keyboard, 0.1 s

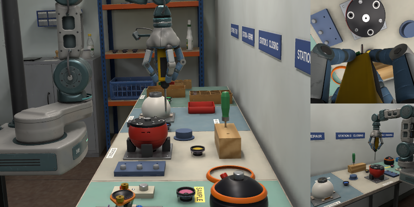R 23 197 1380, 1 100 0, 94 -1 34, 39, tips 0 -29 156, 28 0 157, 0 29 157, -29 0 157. Base. Camera 467, -1 20 98, 100 4 0

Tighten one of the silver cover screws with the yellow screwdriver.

> a11 f3 x15
